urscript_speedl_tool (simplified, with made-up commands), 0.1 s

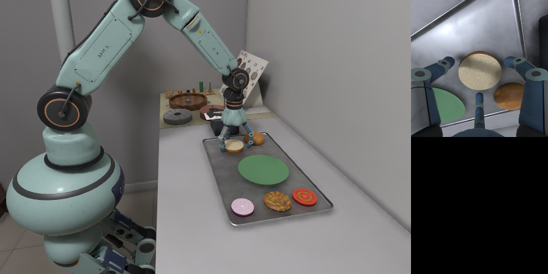R 92 445 768, 0 100 0, 71 0 71, 100, tips 0 -58 146, 50 29 146, -50 29 146. Base. Camera 1325, -2 47 88, 100 4 0

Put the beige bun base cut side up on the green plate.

speedl(in_tool([0.001, 0.002, 0.033, 0.00, 0.00, 0.00]), a=5)
rq_move(75)
set_thumb([0.000, 0.000, 0.000])
set_index([0.000, 0.000, 0.000])
set_middle([0.000, 0.000, 0.000])
set_base([0.000, 0.000, 0.00])
